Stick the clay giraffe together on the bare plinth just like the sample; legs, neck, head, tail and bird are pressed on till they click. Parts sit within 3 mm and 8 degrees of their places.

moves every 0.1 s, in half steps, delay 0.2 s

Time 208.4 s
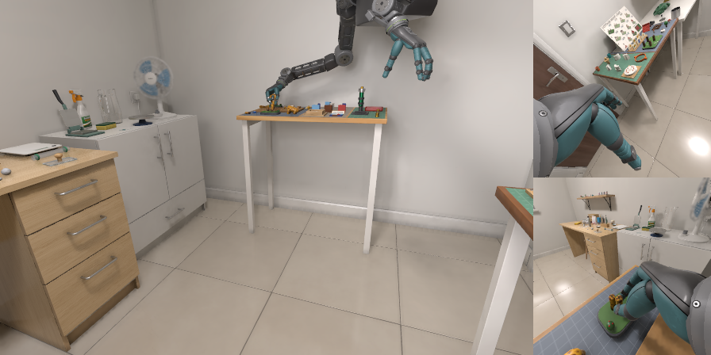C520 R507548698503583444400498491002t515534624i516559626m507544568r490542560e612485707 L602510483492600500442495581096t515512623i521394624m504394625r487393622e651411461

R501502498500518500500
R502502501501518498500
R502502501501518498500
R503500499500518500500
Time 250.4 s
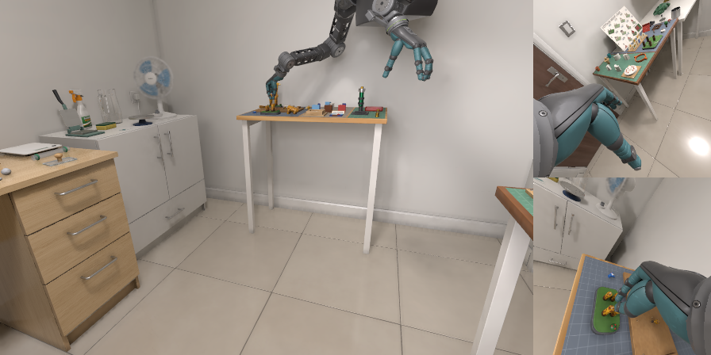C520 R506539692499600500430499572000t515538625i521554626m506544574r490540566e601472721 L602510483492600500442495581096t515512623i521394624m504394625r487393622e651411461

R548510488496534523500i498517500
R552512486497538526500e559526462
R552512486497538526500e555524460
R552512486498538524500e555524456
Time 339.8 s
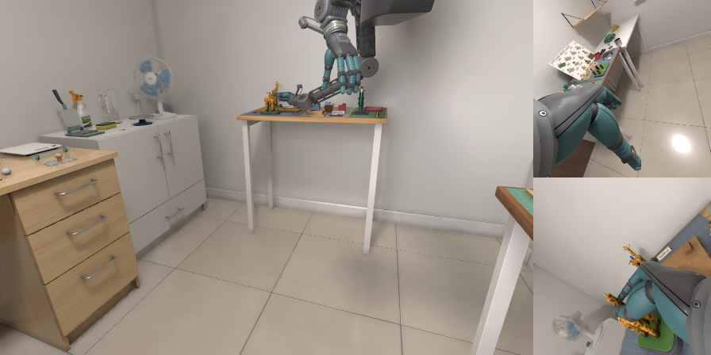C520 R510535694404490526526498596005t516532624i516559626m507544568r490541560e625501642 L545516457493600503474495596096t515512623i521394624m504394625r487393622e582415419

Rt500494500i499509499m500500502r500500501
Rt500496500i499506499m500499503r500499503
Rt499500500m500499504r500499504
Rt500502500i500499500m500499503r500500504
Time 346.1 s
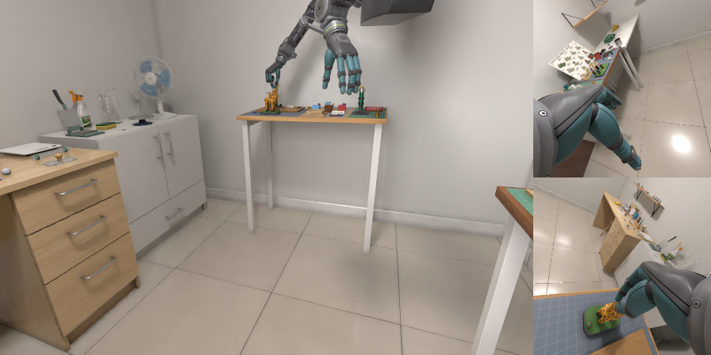C520 R510525695501600500413501451000t515538624i521555626m506543574r490540566e585407698 L545516457493600503474495596096t515512623i521394624m504394625r487393622e582415419

R503508499
R503506499
hold
Ri500499499
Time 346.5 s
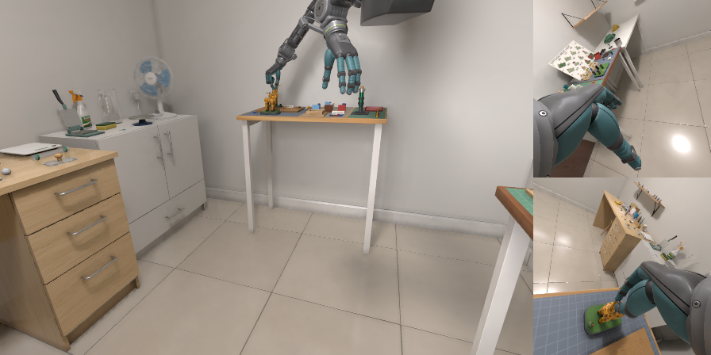C520 R510526695501600500413501450000t515538624i521554626m506543574r490540566e585409699 L545516457493600503474495596096t515512623i521394624m504394625r487393622e582415419

Rt501500500
hold
Rt501500499
hold
hold
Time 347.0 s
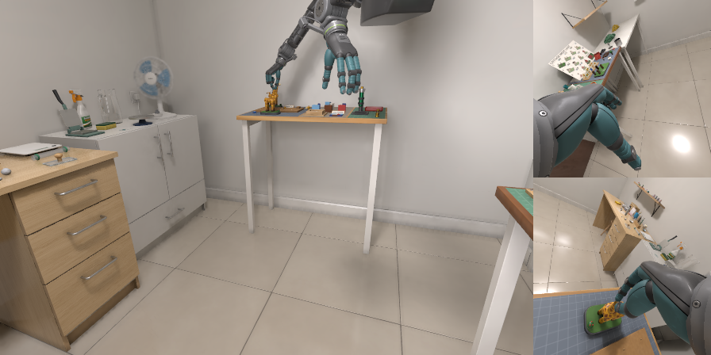C520 R510526695501600500413501450000t515538624i521554625m506543574r490540566e585409699 L545516457493600503474495596096t515512623i521394624m504394625r487393622e582415419

Rt500501501i500500501
R503506499
R504510500t500502501
R507514499t499503501i499501501
R507516499t499503500i499502501
R510518499t500502499
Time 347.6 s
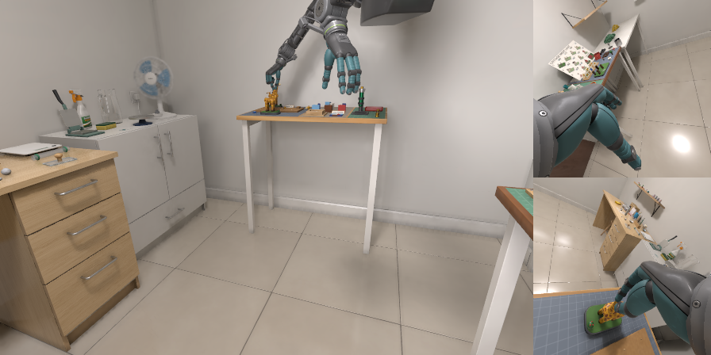C520 R510526695500600500413500450000t515538625i521554626m506543574r490540566e585409699 L545516457493600503474495596096t515512623i521394624m504394625r487393622e582415419

hold
R507516499
R505510499
R503502499
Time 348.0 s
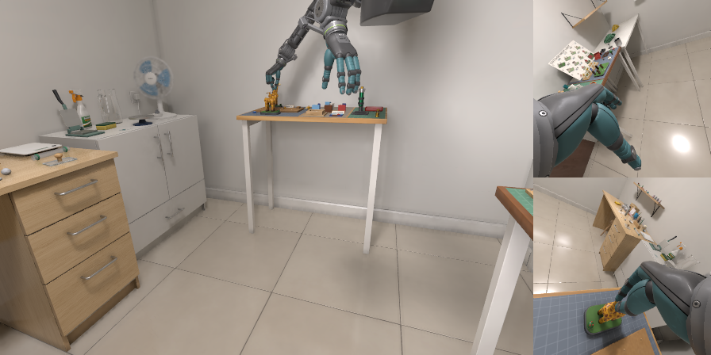C520 R510526695500600500413500450000t514538625i520554626m506543574r490540566e585410699 L545516457493600503474495596096t515512623i521394624m504394625r487393622e582415419

R502496501t502499499i502501499
R500490500i503505500
R498484499i503505500
R498484499i500501500
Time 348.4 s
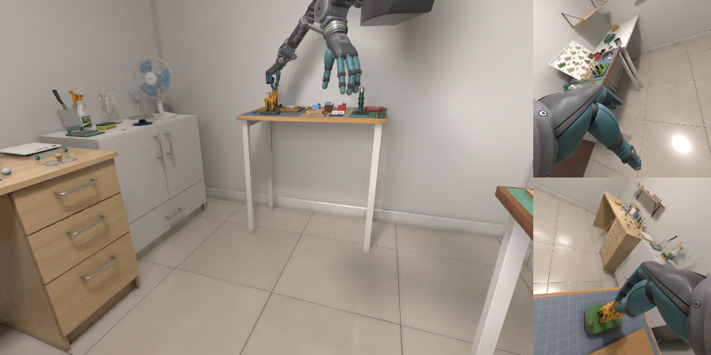C520 R510526695501600500413501450000t515539624i521555626m506543574r490540566e585409699 L545516457493600503474495596096t515512623i521394624m504394625r487393622e582415419

R500492500t499500500i498496499
hold
hold
Ri500499500
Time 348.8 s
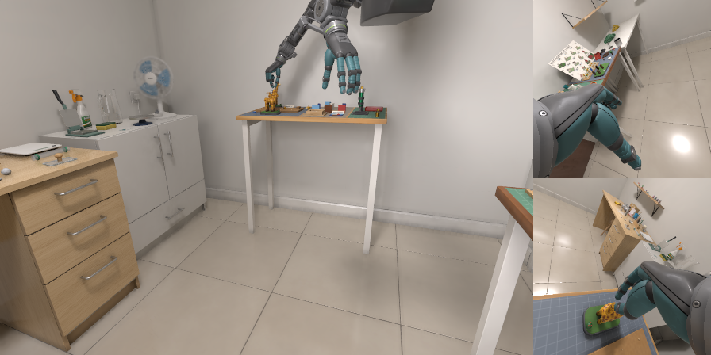C520 R510523695501600500413501451000t516537624i522557626m506543574r490540566e585407698 L545516457493600503474495596096t515512623i521394624m504394625r487393622e582415419

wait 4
R502498501t500499500i499500500
R508486502503506502500t500487500i495514500
R515478506508516502500i495515500
R531490515512528502500
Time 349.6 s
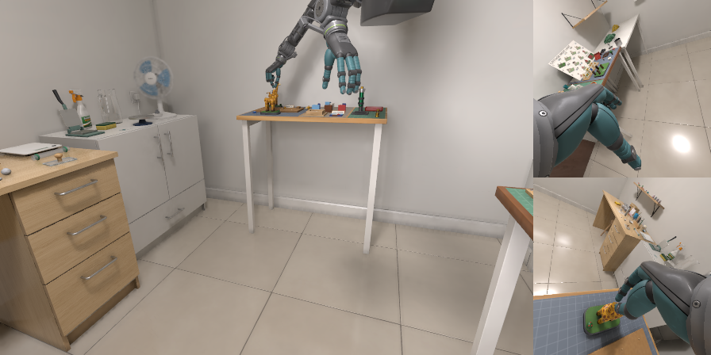C520 R510523695501600500413501451000t515537624i521554625m506543574r490540566e585406698 L545516457493600503474495596096t515512623i521394624m504394625r487393622e582415419

R545508521519540504500i498504500
R554520522521544503500
R555528520520546502500i499500500
R553530521521546500500
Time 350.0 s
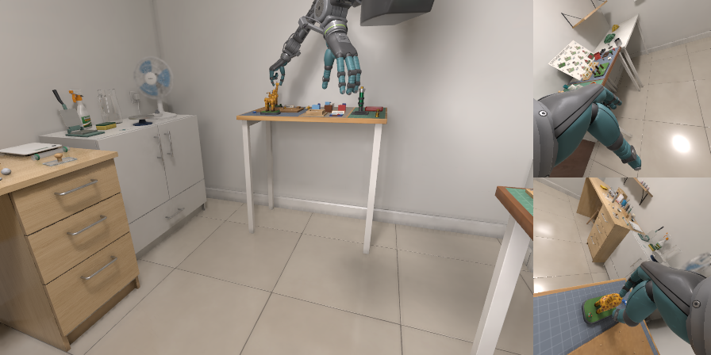C520 R516521698499600510405502469016t515525624i516569625m506543574r490540566e594402699 L545516457493600503474495596096t515512623i521394624m504394625r487393622e582415419

R552530523522544498500
R552530525522544498500
R552530525521546496500
R554532526522546494500
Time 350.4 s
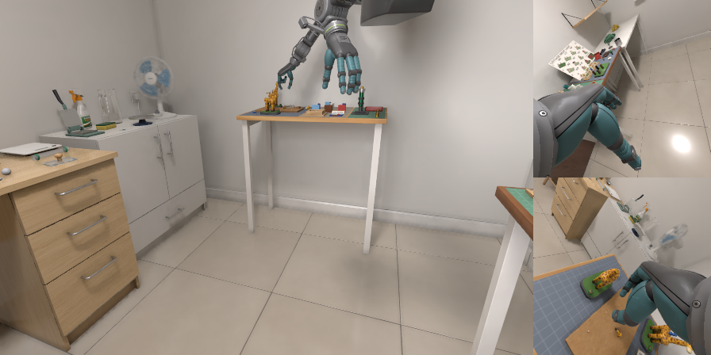C520 R528527704504597524400503503017t515524624i515569625m506543574r490540566e605408701 L545516457493600503474495596096t515512623i521394624m504394625r487393622e582415419

R554534526523546492500
R553534528522544490500
R553534528521544487500
R555536529522544485500
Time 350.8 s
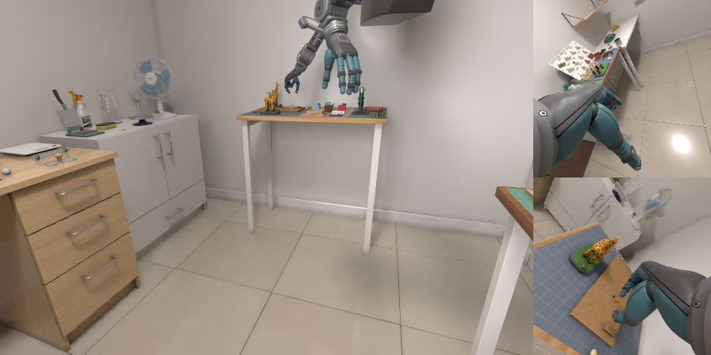C520 R540534710517592536407503537017t515524624i515569625m506543574r490540566e605415702 L545516457493600503474495596096t515512623i521394624m504394625r487393622e582415419

R555538529522542485500
R557540530522542482500
R555538529521540480500
R544532523517532482500
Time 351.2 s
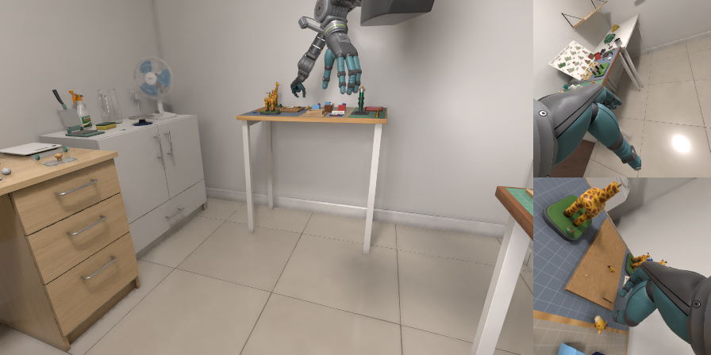C520 R552541716538583541424503565017t515524624i515569625m506543574r490540566e603427703 L545516457493600503474495596096t515512623i521394624m504394625r487393622e582415419

R532524516514522487500
R519514511509512492500
hold
hold
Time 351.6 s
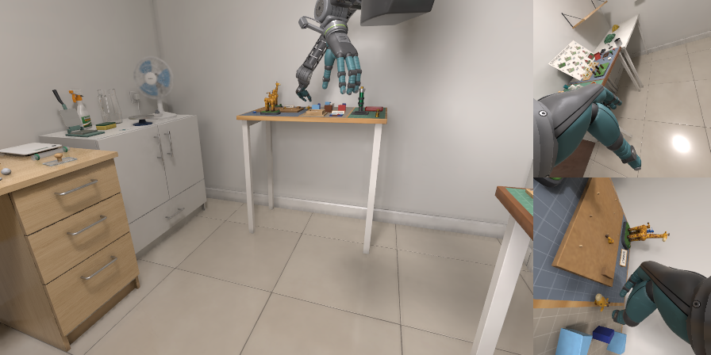C520 R563548721558572539443501582017t515524624i515569625m506543574r490540566e601440701 L545516457493600503474495596096t515512623i521394624m504394625r487393622e582415419

R500500500
hold
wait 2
R497514501
R497530501
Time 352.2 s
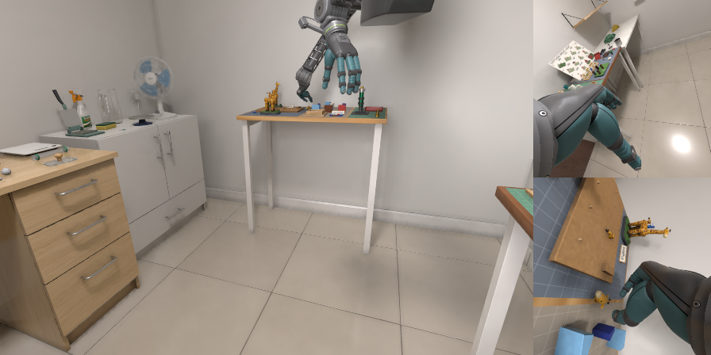C520 R564549722559570539444501583017t515524624i515569625m506543574r490540566e601441701 L545516457493600503474495596096t515512623i521394624m504394625r487393622e582415419

R497540501499500502500
R500540500
R500530500
R500520500
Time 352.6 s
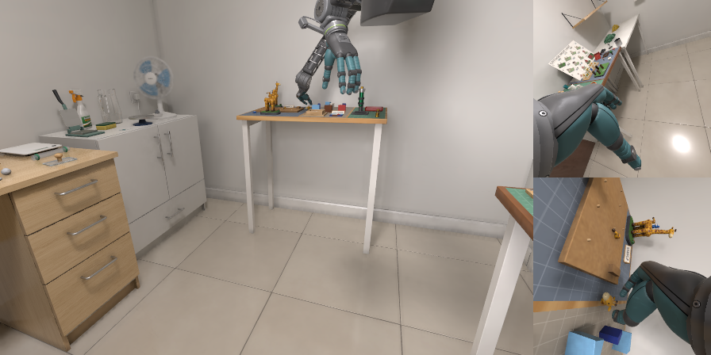C520 R563554722559571539444501583017t515524624i515569625m506543574r490540566e601446700 L545516457493600503474495596096t515512623i521394624m504394625r487393622e582415419

R500510500
hold
hold
Rt500504500i500496500
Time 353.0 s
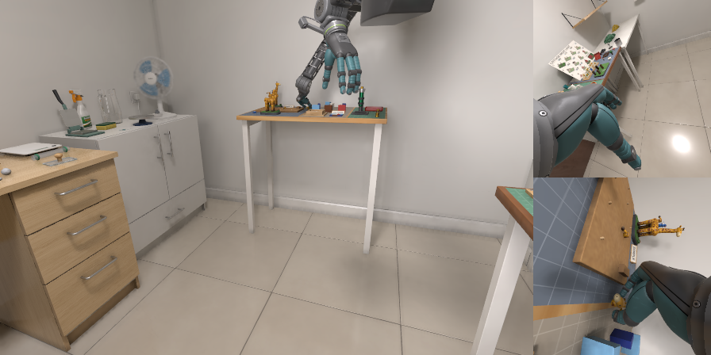C520 R563559722559571539444501583017t515524624i515569625m506543574r490540566e600450699 L545516457493600503474495596096t515512623i521394624m504394625r487393622e582415419

hold
Ri500495500
Rt500503501i500495500
Ri500495500
Rt500503500i500495500
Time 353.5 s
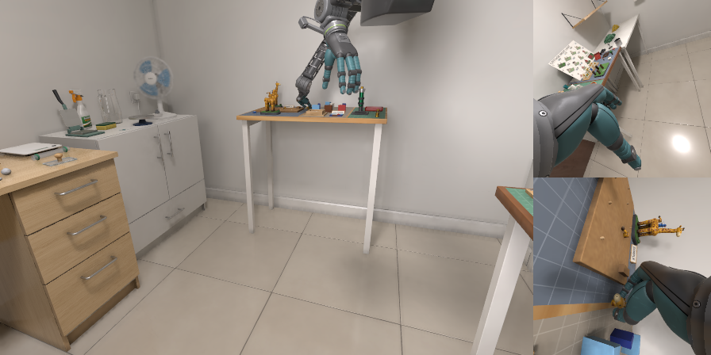C520 R563559722559571539444501583011t515528624i516565625m506543574r490540566e600450699 L545516457493600503474495596096t515512623i521394624m504394625r487393622e582415419

Rt500505500i500495500
Rt500506500
Rt500504499i501496499
Rt501508497i502491497m500500498r500500498
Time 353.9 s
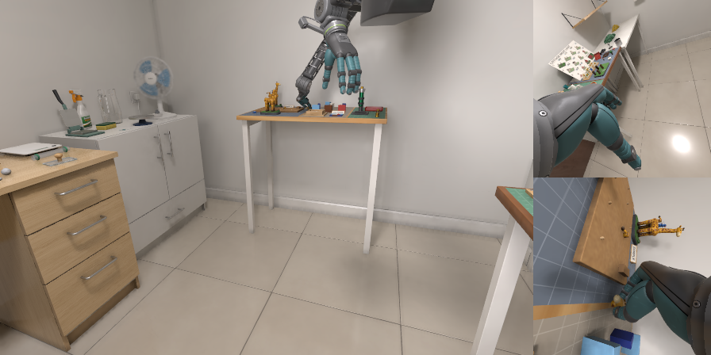C520 R563559722559571539444501583006t515530625i515560626m506543574r490540566e600450699 L545516457493600503474495596096t515512623i521394624m504394625r487393622e582415419

Rt501510496i502489496m501500497r500500497
hold
Rt501512497i501489497m500500497r500500497
Rm500500497r500500497
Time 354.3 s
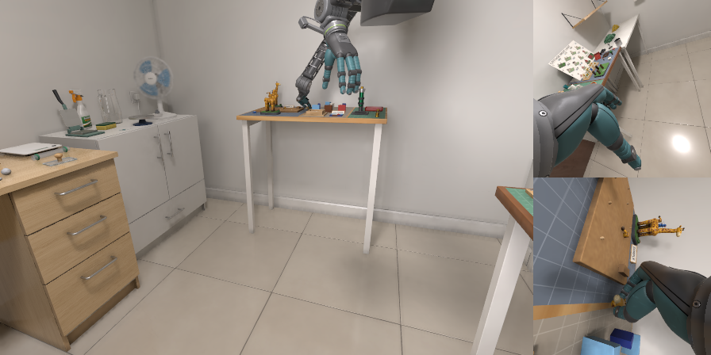C520 R563559722559571539444501583005t515531624i516559625m506543572r490540564e600450699 L545516457493600503474495596096t515512623i521394624m504394625r487393622e582415419

Ri502489496m500500497
R500496500t501512497i502488496m500500497r500500497
R498480499500498500500m500500497
R497462498502494504500t501513496m500500497r500501497
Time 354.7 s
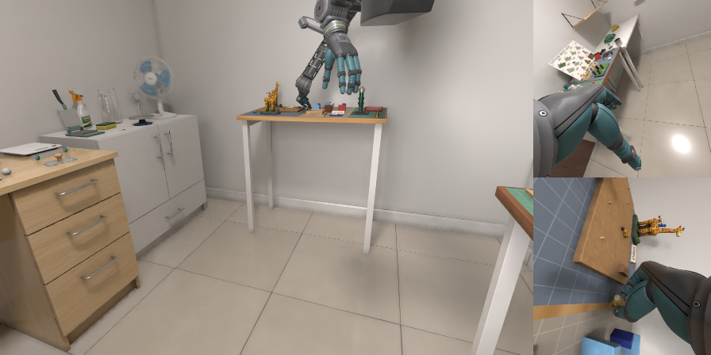C520 R563559722559571539444501583005t515532624i516559626m507543568r490540560e600450699 L545516457493600503474495596096t515512623i521394624m504394625r487393622e582415419

R486460492509484512500
R478470485515474522500m500500497
R473476478517468526500t501512497m500501498r500501499
R473476478517464526500
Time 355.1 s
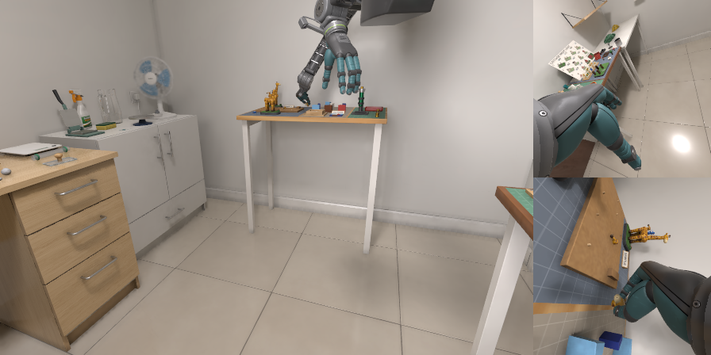C520 R561552721551572547437493578004t515532624i516559626m507543565r490541557e601445700 L545516457493600503474495596096t515512623i521394624m504394625r487393622e582415419

R473476478516462525500
R472478480514460524500m500501499r499501499
R472478480512460523500
R471476479511458520500
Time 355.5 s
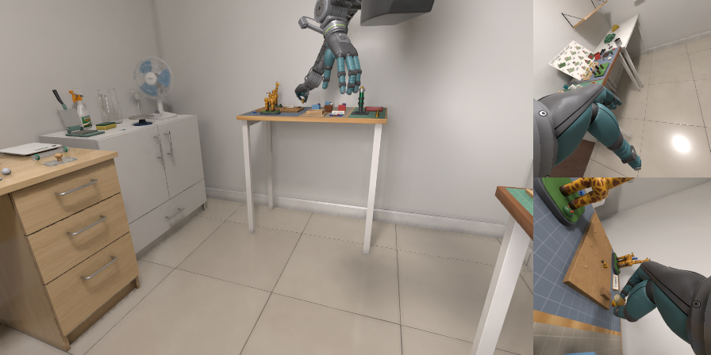C520 R554547717521573565422472556005t515532625i516559626m507544563r490542556e603442701 L545516457493600503474495596096t515512623i521394624m504394625r487393622e582415419

R470476480511456518500
R471478481510456515500
R471478481508454509500
R469476482509454508500
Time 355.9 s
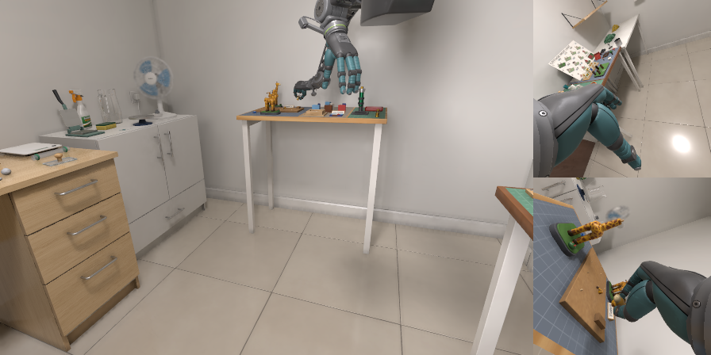C520 R546541713488568572414456527005t515532625i516559626m507545563r489543556e604440701 L545516457493600503474495596096t515512623i521394624m504394625r487393622e582415419

R468474484508454507500
R468476484507452504500
R468476484510452499500
R468474484509454496500
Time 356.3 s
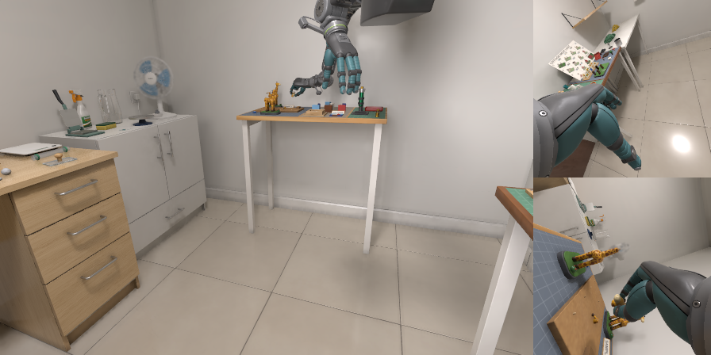C520 R539536708460562567413451494005t515532625i516559626m507545563r489543556e605435702 L545516457493600503474495596096t515512623i521394624m504394625r487393622e582415419

R465474485508454493500
R464474486509454492500
R463472484511454488500
R462472483511456485500
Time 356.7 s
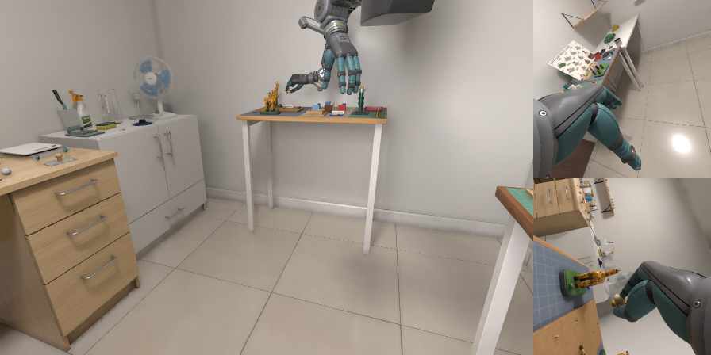C520 R531530704441560554419456461005t515532625i516559626m507545563r489543556e605428703 L545516457493600503474495596096t515512623i521394624m504394625r487393622e582415419

R463472484512458484500
R463472484514460483500
R463472481518460480500
R461472480519462479500
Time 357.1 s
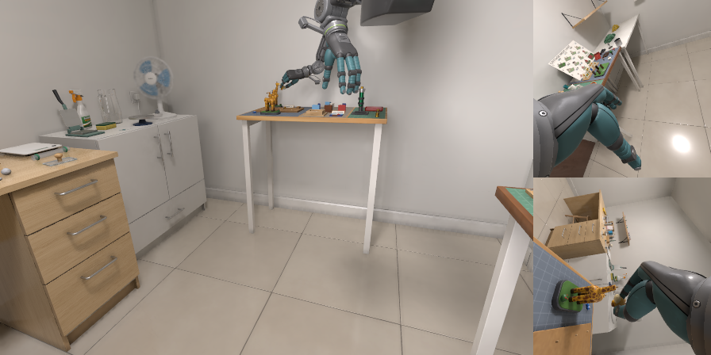C520 R523525700433563539432469433005t515532625i516559626m507545563r489543556e604419703 L545516457493600503474495596096t515512623i521394624m504394625r487393622e582415419

R462472483520464477500
R464476482521466480500
R473492487516476484500
R484506491510486490500
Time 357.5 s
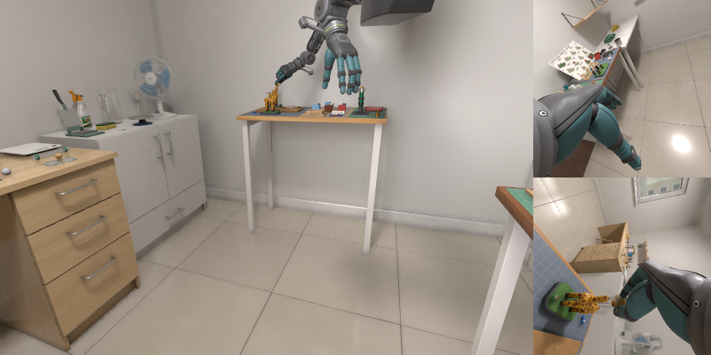C520 R515519696433568531451491413005t515532625i516559626m507545563r489543556e603411702 L545516457493600503474495596096t515512623i521394624m504394625r487393622e582415419

R493508496505492496500
R497504498
hold
hold
